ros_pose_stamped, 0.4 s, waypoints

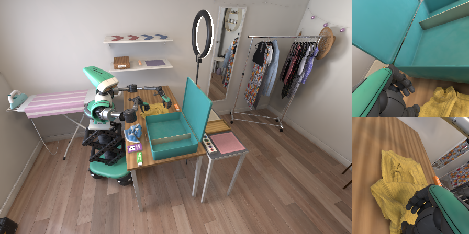R 437 2 911, 6 -5 -100, 61 79 0, 24, tips 15 28 124, 21 66 125, 4 67 125, -12 68 121, -28 69 109. L 686 14 912, 0 0 -100, -66 75 0, 25, tips 15 -28 124, 21 -68 125, 4 -68 125, -13 -68 121, -28 -70 109. Base. Camera 339 -1525 1895, 23 78 -58, 96 -27 2
right_pose: {position: {x: 0.4369, y: 0.0017, z: 0.9114}, orientation: {x: 0.324, y: 0.945, z: -0.013, w: 0.037}}
right_gripper: {position: 0.0240}
right_thumb: {thumb_x: 0.0154, thumb_y: 0.0277, thumb_z: 0.1239}
right_index: {index_x: 0.0210, index_y: 0.0663, index_z: 0.1252}
right_middle: {middle_x: 0.0040, middle_y: 0.0670, middle_z: 0.1254}
right_ring: {ring_x: -0.0121, ring_y: 0.0681, ring_z: 0.1213}
right_little: {little_x: -0.0277, little_y: 0.0695, little_z: 0.1091}
left_pose: {position: {x: 0.6859, y: 0.0137, z: 0.9125}, orientation: {x: -0.355, y: 0.935, z: -0.001, w: 0.000}}
left_gripper: {position: 0.0250}
left_thumb: {thumb_x: 0.0152, thumb_y: -0.0278, thumb_z: 0.1241}
left_index: {index_x: 0.0206, index_y: -0.0675, index_z: 0.1250}
left_middle: {middle_x: 0.0041, middle_y: -0.0680, middle_z: 0.1250}
left_ring: {ring_x: -0.0128, ring_y: -0.0679, ring_z: 0.1212}
left_little: {little_x: -0.0278, little_y: -0.0702, little_z: 0.1092}
base: {forward: 0.0000, left: 0.0000, turn_left: 0.000}

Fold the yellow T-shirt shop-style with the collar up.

right_pose: {position: {x: 0.4483, y: -0.0036, z: 0.8771}, orientation: {x: 0.255, y: 0.967, z: -0.013, w: 0.020}}
right_gripper: {position: 0.0243}
right_thumb: {thumb_x: 0.0153, thumb_y: 0.0271, thumb_z: 0.1243}
right_index: {index_x: 0.0210, index_y: 0.0661, index_z: 0.1252}
right_middle: {middle_x: 0.0039, middle_y: 0.0667, middle_z: 0.1255}
right_ring: {ring_x: -0.0122, ring_y: 0.0678, ring_z: 0.1213}
right_little: {little_x: -0.0276, little_y: 0.0691, little_z: 0.1091}
left_pose: {position: {x: 0.6802, y: 0.0007, z: 0.8773}, orientation: {x: -0.257, y: 0.966, z: -0.001, w: 0.000}}
left_gripper: {position: 0.0079}
left_thumb: {thumb_x: 0.0162, thumb_y: -0.0407, thumb_z: 0.1204}
left_index: {index_x: 0.0208, index_y: -0.0610, index_z: 0.1235}
left_middle: {middle_x: 0.0039, middle_y: -0.0645, middle_z: 0.1245}
left_ring: {ring_x: -0.0128, ring_y: -0.0676, ring_z: 0.1212}
left_little: {little_x: -0.0277, little_y: -0.0698, little_z: 0.1092}
base: {forward: 0.0001, left: 0.0000, turn_left: 0.000}
